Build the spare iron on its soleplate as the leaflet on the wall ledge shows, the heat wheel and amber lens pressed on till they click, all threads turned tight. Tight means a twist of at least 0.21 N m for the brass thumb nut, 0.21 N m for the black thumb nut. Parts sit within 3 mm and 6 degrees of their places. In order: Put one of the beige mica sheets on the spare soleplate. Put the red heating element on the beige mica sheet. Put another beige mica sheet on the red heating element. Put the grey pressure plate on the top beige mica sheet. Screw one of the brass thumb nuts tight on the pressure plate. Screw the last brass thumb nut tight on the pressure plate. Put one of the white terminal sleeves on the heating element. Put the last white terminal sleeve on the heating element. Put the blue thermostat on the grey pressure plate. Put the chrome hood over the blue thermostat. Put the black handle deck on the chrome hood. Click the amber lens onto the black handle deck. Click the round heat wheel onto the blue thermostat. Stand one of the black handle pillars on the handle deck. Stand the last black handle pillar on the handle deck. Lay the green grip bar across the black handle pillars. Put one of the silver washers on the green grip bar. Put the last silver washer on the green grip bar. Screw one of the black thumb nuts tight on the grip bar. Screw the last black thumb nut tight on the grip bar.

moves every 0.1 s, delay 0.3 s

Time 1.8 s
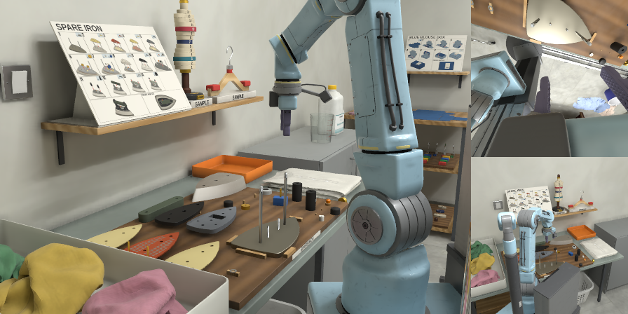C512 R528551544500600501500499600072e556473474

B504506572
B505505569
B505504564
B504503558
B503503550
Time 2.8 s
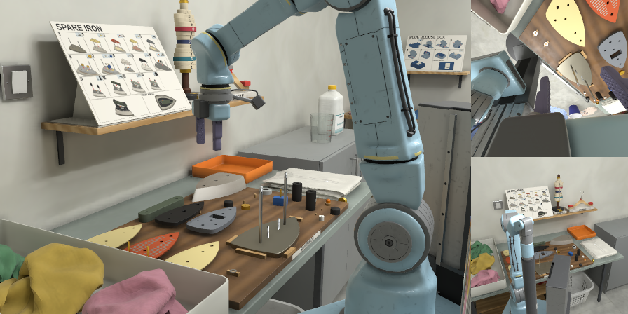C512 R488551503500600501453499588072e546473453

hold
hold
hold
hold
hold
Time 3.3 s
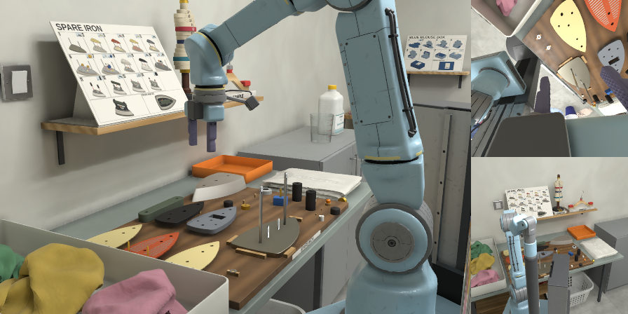C512 R486551500500600501449499586072e546473452

hold
R487502511504502502500
R474506522508506505460
R468522527509513504460
R469538528509518504460
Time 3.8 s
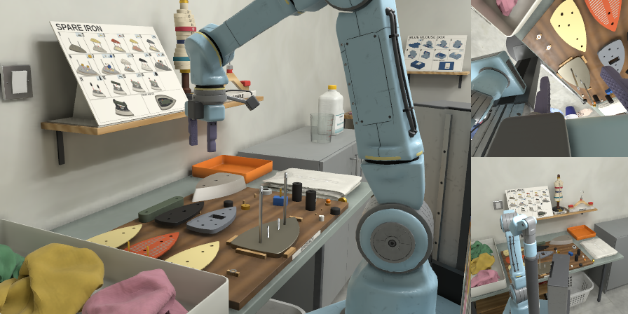C512 R486551501499600502450498586072e546473452

R468546528510510504460
R468547528512499505500
R468546527513491506500
R467548527514485507500
R468546527514481509500
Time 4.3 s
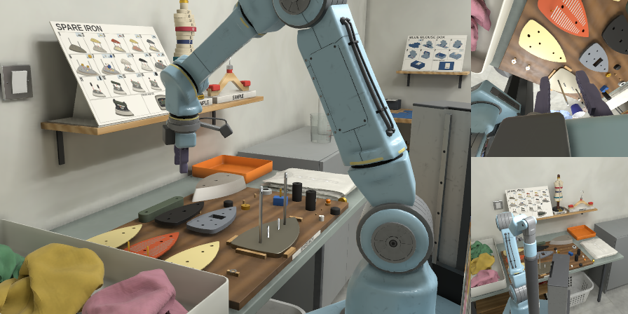C512 R469568516494598520467479592031e529479458

R467547527515479510500
R466547527514477511500
R465546526513476512500
R466545527511477514500
R466543524509479513500
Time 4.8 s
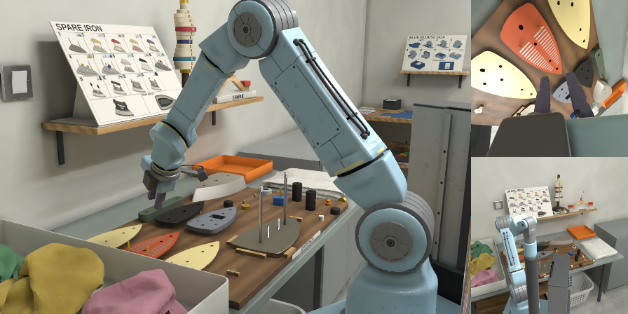C512 R453590529474589537448454572024e510491468

R471534521507485510500
R478524517504491507500
R487512509502495504500
R496504504
hold
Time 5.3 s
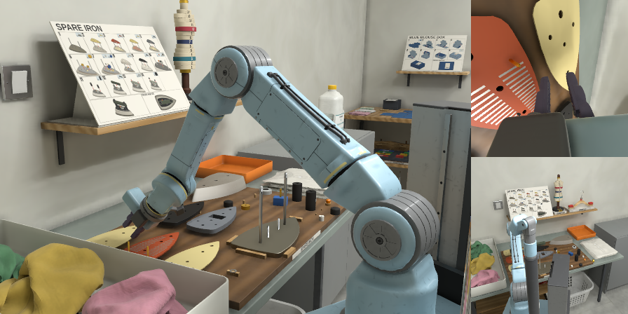C512 R434613543442573537438432539024e502511493

hold
hold
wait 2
R500502501
R499505501
R499506501
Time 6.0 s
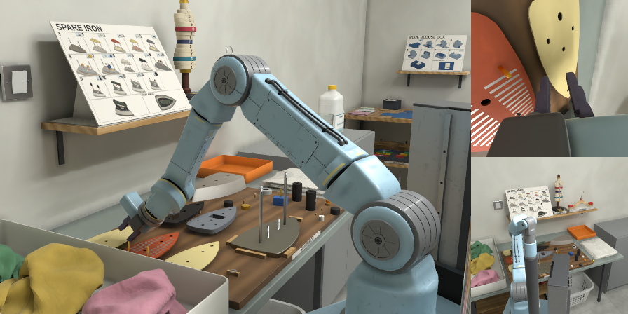C512 R431616545438570535439429535024e502516497

R499506500
R496504502
R492502504
R491500505
R491500506
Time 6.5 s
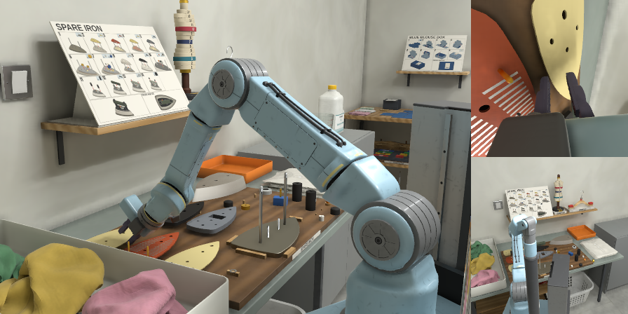C512 R431619545438571535439429535024e501517498

R490500506
R490501505
R490500505
R491500505
R495500503
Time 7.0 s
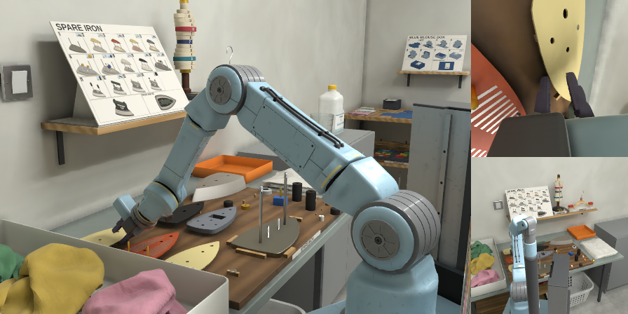C512 R426619548438571535439429535024e499520500

hold
hold
hold
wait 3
R500500500499500500475
hold
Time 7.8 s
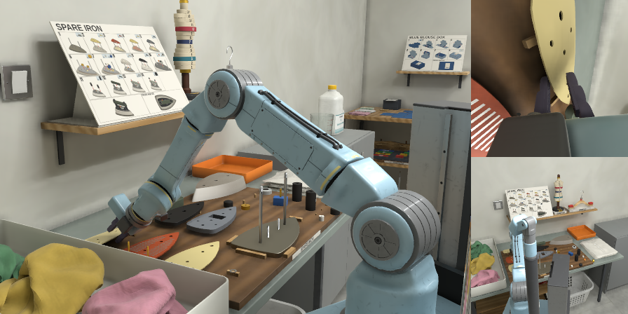C512 R423619550438570535439429535024e498523501

hold
hold
R500501499500500499500
hold
R500500499501500503500
R501495500504501509500
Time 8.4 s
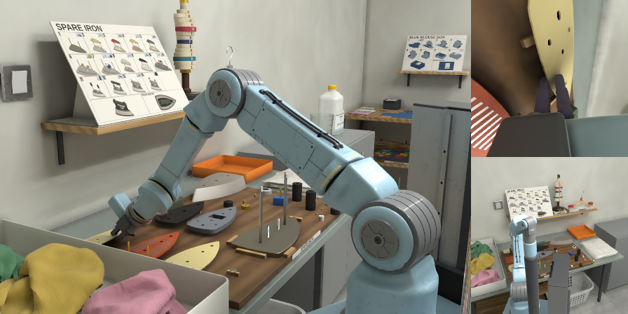C512 R423618550438570535439429535008e499523501

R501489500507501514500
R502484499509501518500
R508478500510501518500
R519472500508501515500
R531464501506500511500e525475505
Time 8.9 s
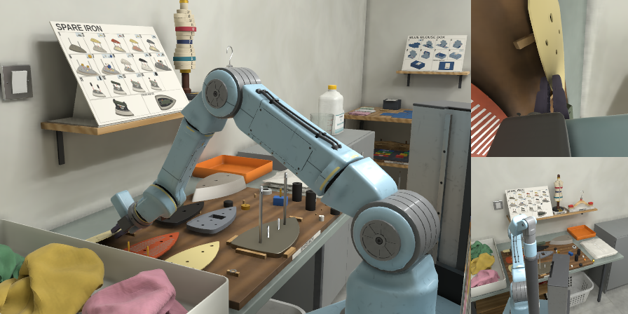C512 R422615550429558540450419529003e497522498

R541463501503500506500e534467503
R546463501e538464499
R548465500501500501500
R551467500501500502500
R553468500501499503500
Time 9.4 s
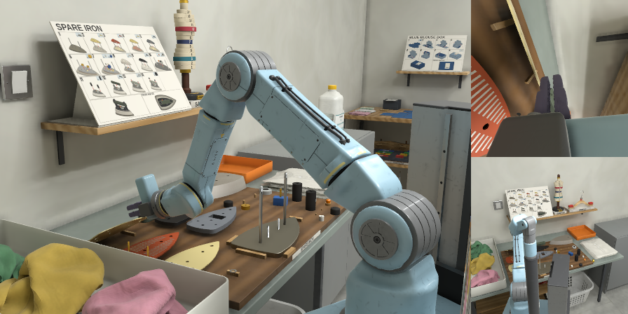C512 R435599550419534547471406518005e506511499

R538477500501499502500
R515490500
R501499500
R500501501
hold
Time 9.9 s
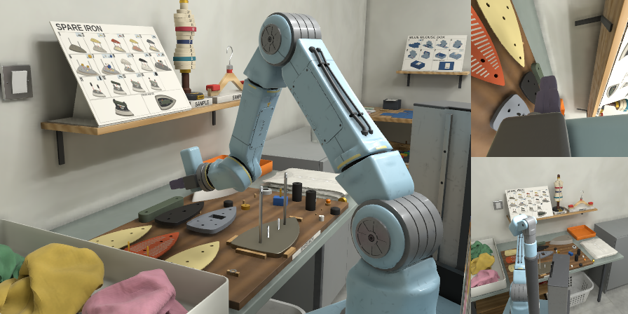C512 R461582550417530547474405516000e526495495

R495501499498500497500
R486503496494501490500
R478510495490502483525
R475523494488503479500
R476533494487503478500
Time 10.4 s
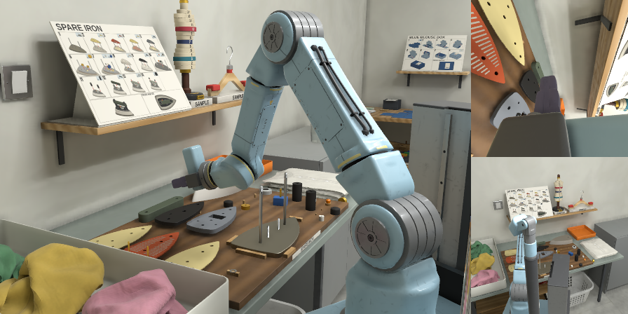C512 R460582550418532547473405517000e526495494

R478535494487503479500
R481533495488503481500
R482532496489503481500
R482532496488503481500
R483531496488503482500e487532525
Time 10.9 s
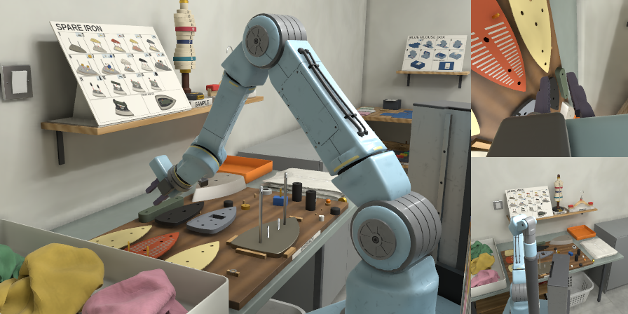C512 R447595547438568539443427537025e517498491

R486528496488503483500e480532515
R488525493488502484500
R493517495491501488500
hold
R500501500
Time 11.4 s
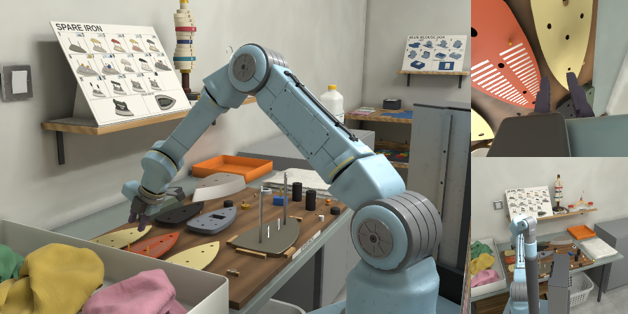C512 R438612545468592524426460554025e509513503

R501500500
hold
hold
hold
hold
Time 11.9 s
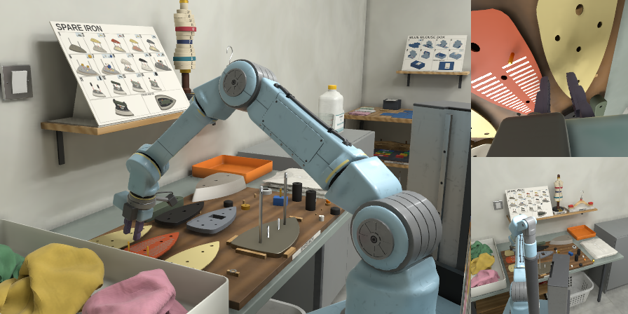C512 R436616544478596517423472557025e506520505

R498504502
R496508504
R497508503
R499505502
R499503501
R497502502502500502500
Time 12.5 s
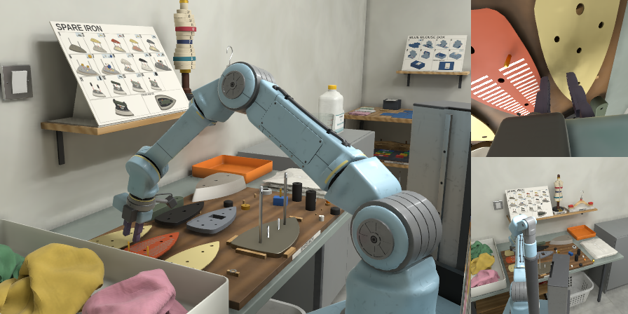C512 R435618545478596516423472557025e505521506

R494501504507500509500
R492500505511500515500
R491500505512501517500
R490500505512501517500
R490499506512500516500
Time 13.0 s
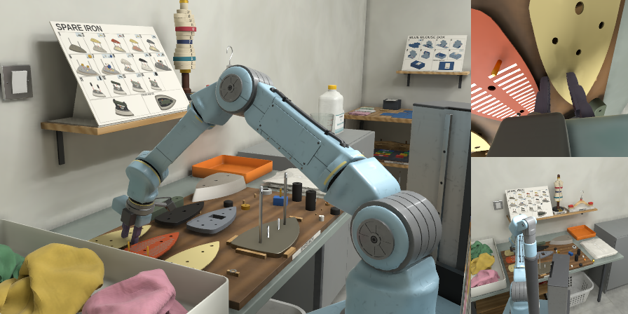C512 R434620546472594521425465556025e504522505

R489499507511500514500
R487500509508500510500
R487499509504500505500
R489500509
R494500504
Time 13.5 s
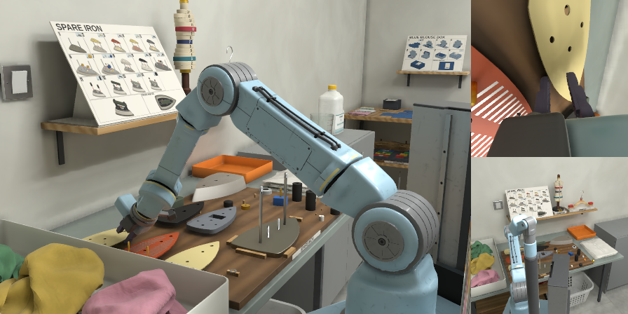C512 R429619549449577538439436546025e494520492

hold
hold
hold
hold
hold
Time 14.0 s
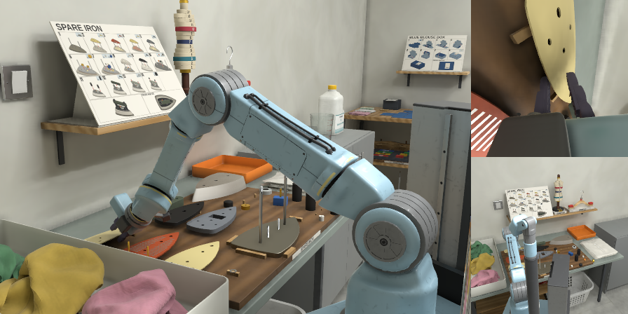C512 R424619552444571542443430543025e491523492

hold
R500500500500500500475
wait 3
R501501500
hold
R502502500500500502500
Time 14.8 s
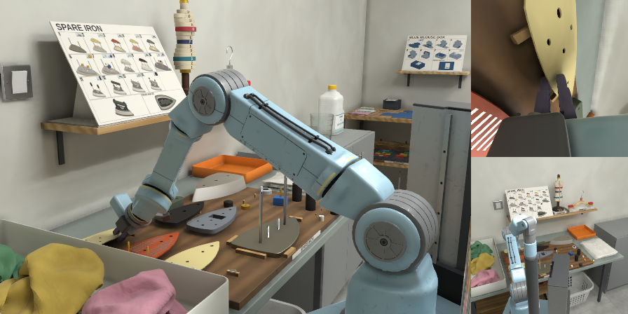C512 R424619552443571542443429542010e491523492

R502497500504500507500
R501490500508501512500e484502476
R501484499512501516500e483503474
R506479499513501517500
R518473500511501514500
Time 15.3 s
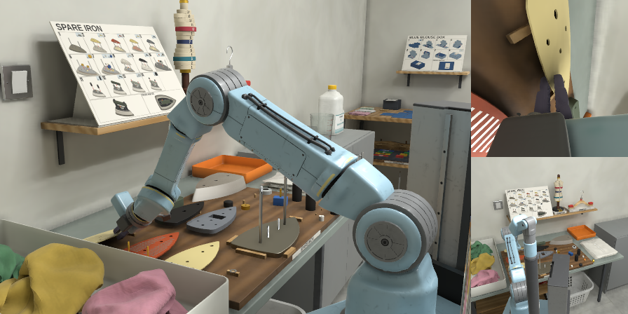C512 R423617553438565545448424538006e490523489

R529465500508501510500
R539462500504500506500
R546463501
R550465500501499502500
R549467499502499502500
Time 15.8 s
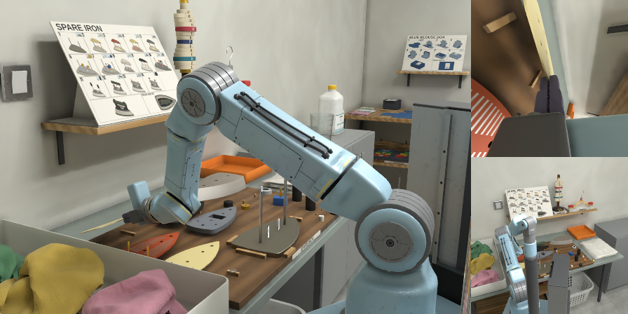C512 R430604552425536556471407521001e488519481

R551468499502499502500
R552468499501498503500
R552469499501498503500
R553471499502498503500
R555474499503498504500
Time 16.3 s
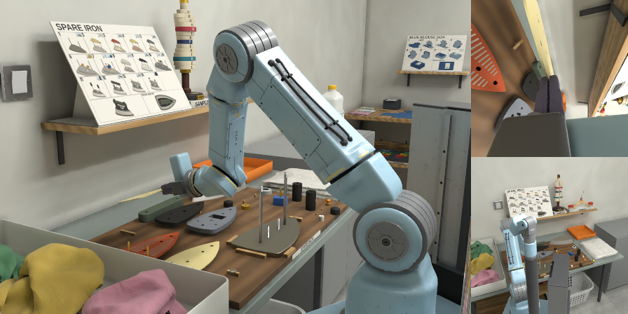C512 R457585551423531556475405518001e506500482

R556479501503498505500
R557485502504497506500
R559492502504497507500
R559501503505496509500
R558509503505496509500
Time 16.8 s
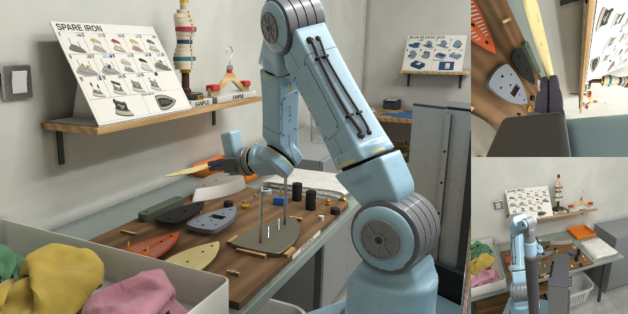C512 R487571550420523555481403513001e526488483

R558516504505496508500
R553518502504497507500
R542519502502498505500
R529516501501499503500
R514508500
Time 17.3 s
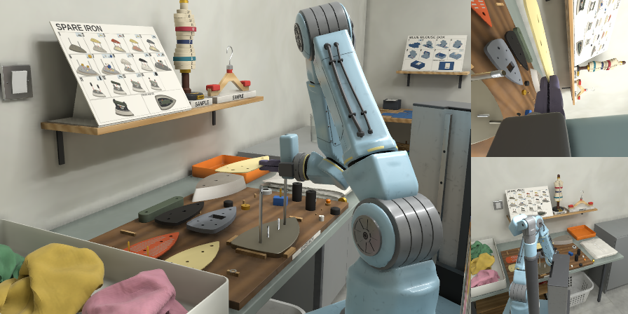C512 R518572551414506551495400503001e544493502

hold
hold
hold
hold
hold
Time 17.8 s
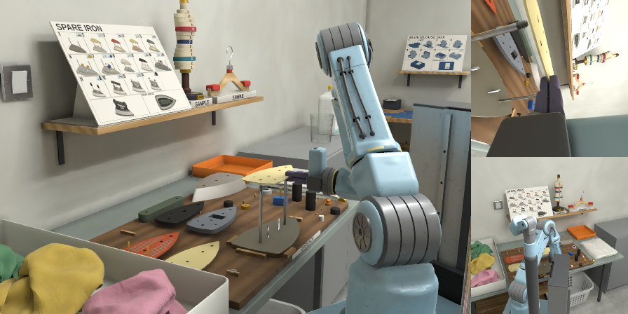C512 R532578551413500549500400500001e555501513

hold
R500501500
R501503499501499501500
R501505499
R501506499
R500505499
R500505500
R500506500
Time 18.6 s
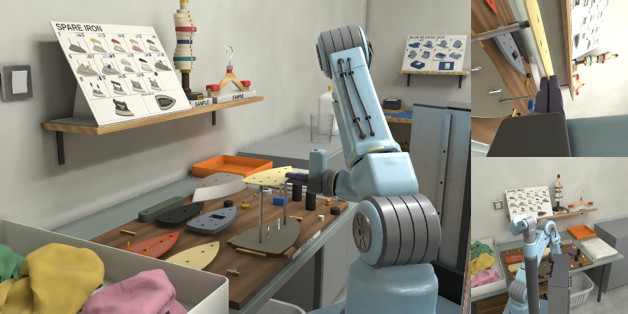C512 R532579551413500549500400500001e555502514

R500506500
R500499500
hold
hold
hold
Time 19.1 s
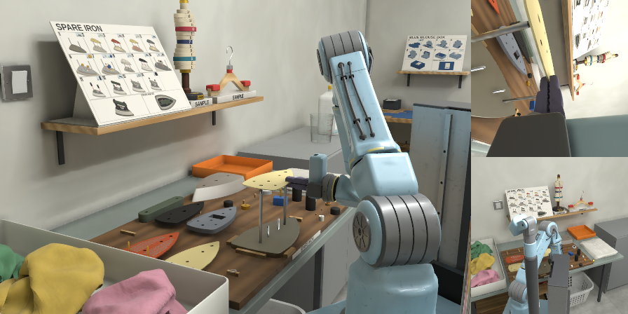C512 R532582551413498548501400499001e556505517

hold
hold
R500501500
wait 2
R500501500
hold
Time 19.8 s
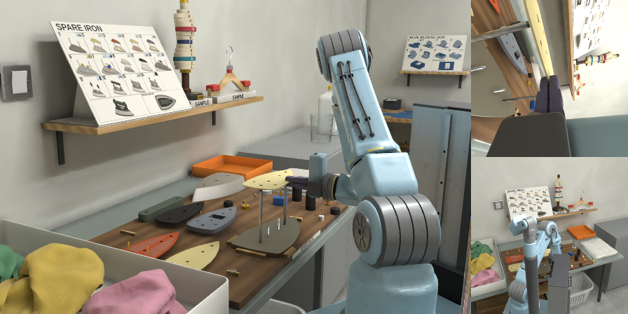C512 R532581551413499548500400500001e556504516

hold
R501501499
R503501499
R502501499
R499501501
R496501502
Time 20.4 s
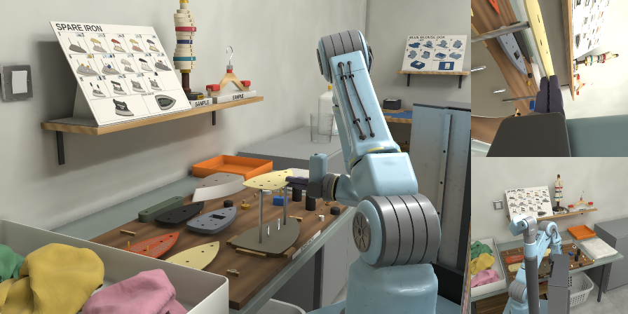C512 R532582551413499548501400499001e556504516

R495501502
hold
hold
hold
R500498501
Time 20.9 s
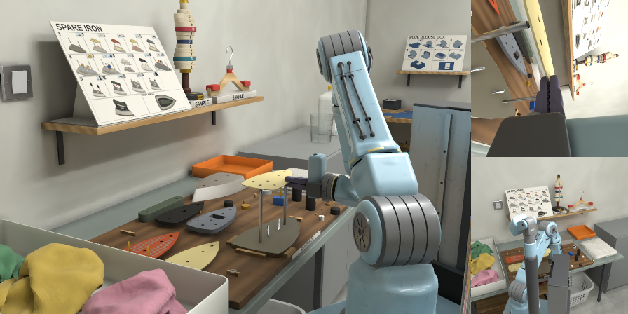C512 R531582551413499548501400499001e556504516

R500496500
R500496500
hold
hold
hold
hold
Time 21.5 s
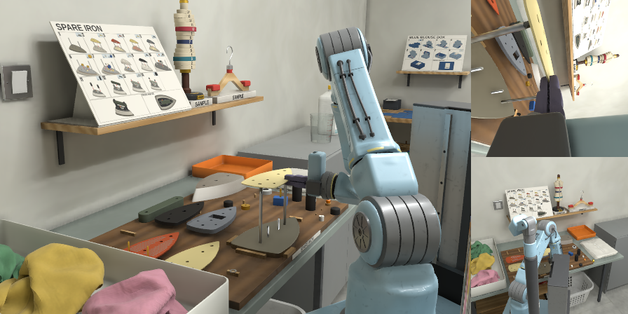C512 R531581551413500549500400500001e555503515

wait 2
R501500499
R502501497500501500500
R502502497500502500500
R501504498
R500505499
R500506500
R500499500
hold
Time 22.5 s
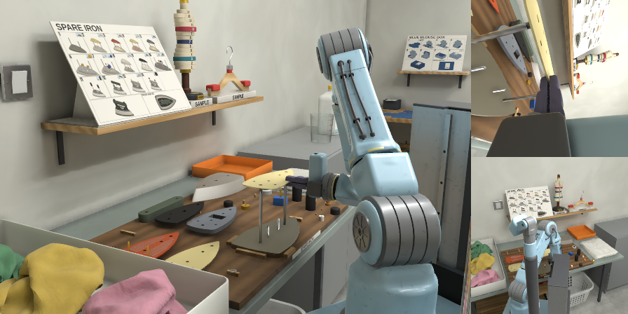C512 R532581550413500550500400500001e556503515

hold
hold
hold
hold
R500501499
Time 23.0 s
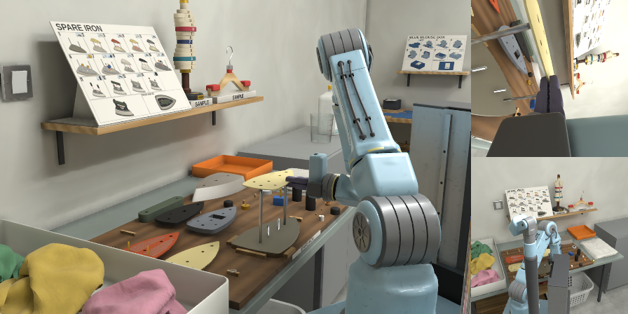C512 R532581550413500550500400500001e556503515

R499501498
R500501499
R502501499
R503501501
R502501502
R500501503
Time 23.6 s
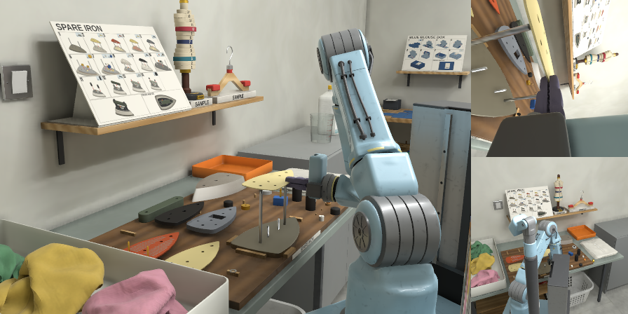C512 R532582550413499550501400499001e556504516

R499501503
R498501502
R497501501
R497501500
R498501498
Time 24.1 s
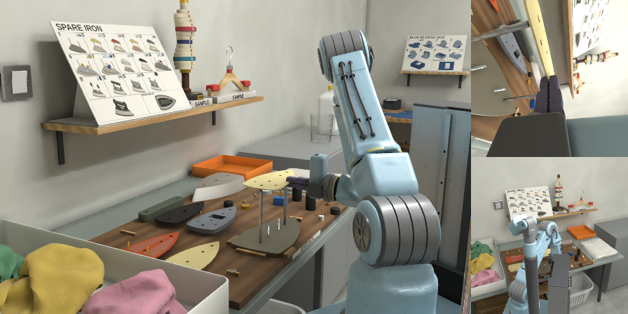C512 R532582550413499550501400499001e556504516

R499501497
R500501497
R501501499
R501501501
hold
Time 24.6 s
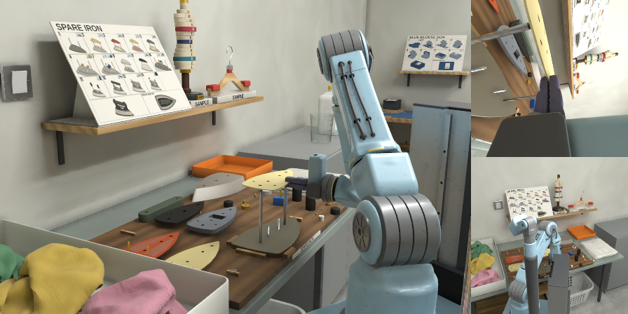C512 R532582550414499550501400499001e556504516

hold
hold
R500498501
R500496502
R500496501
hold
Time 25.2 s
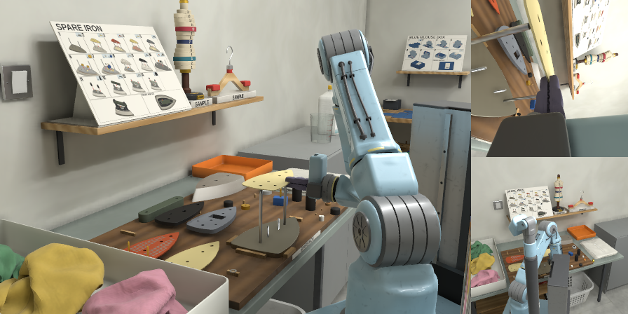C512 R532582550413499550501400499001e556504516

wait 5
R501500499
R502500498
R502502499
R501504499
R500505500
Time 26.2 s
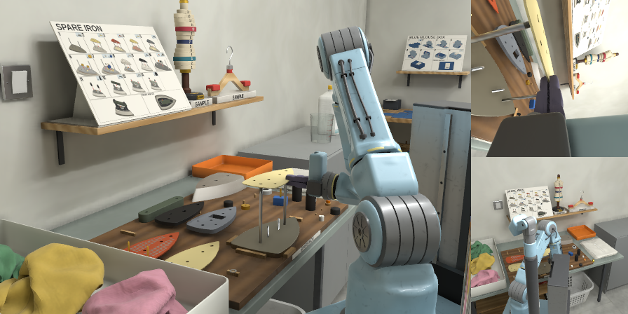C512 R532580550413500550500400500001e556503515

R500506500
R500499500
hold
hold
hold
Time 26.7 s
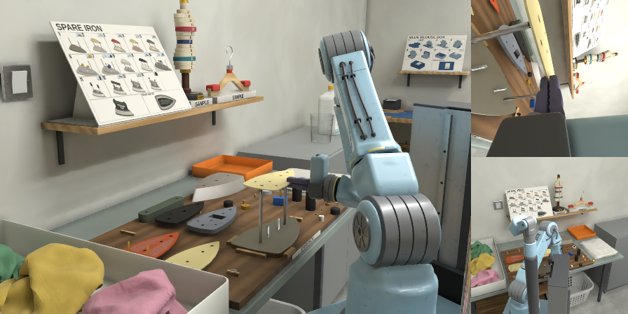C512 R533582550413498550501400499001e557504517

hold
R500500500
hold
R499501499
R499501498
R501501498
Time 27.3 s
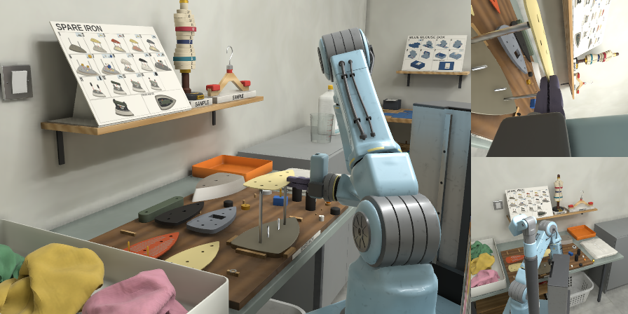C512 R533581550413500550500400500001e556503515

R502501500500499499500
R503501502
R502501503
R500501502
R499501502
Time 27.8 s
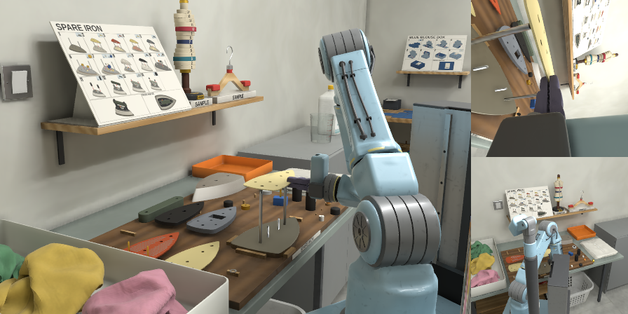C512 R533582549413499550500400499001e557504516

R498501502
R497501501
R497501499
R497501498
R498501497
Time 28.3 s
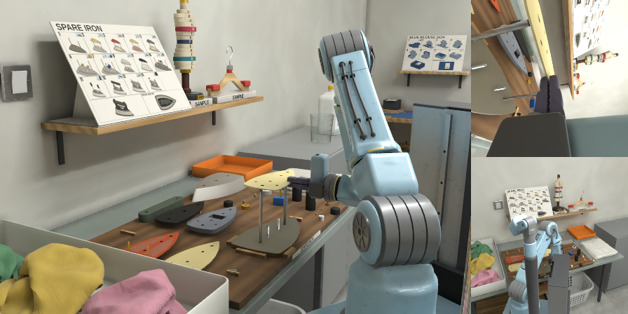C512 R533582550413499549500400499001e557504516

R500501497
R501501499
R501501501
hold
R501501501
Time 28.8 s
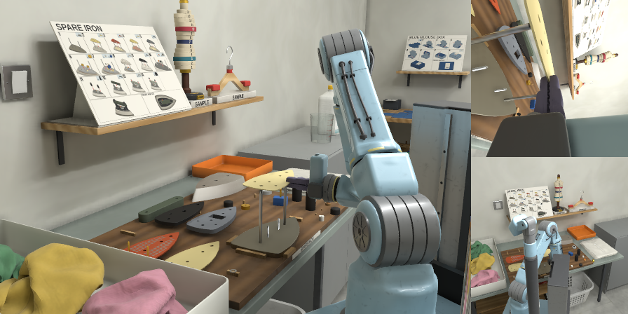C512 R532582550413499549500400499001e556504516

hold
hold
R500498501
R500496502
R500496501
hold
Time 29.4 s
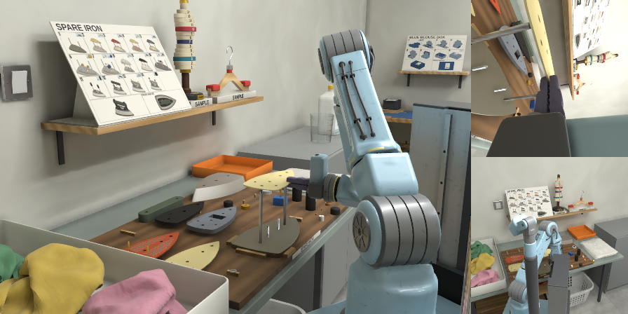C512 R532582550413499549500400499001e557504516

hold
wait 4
R498500500
R496500501
R496502501
R498504500
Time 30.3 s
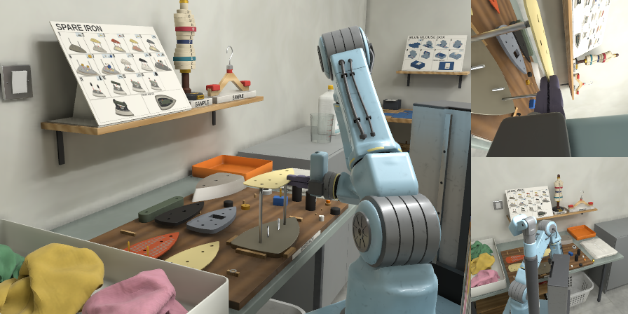C512 R532580550413500549500400499001e556503515

R500505500
R501506500
R500499500
hold
hold
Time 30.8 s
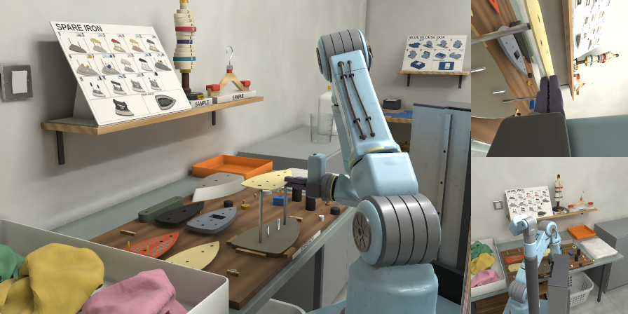C512 R531582551413499549501400499001e556504516

hold
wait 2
R500501499
R500501498
R501501499
R502501500
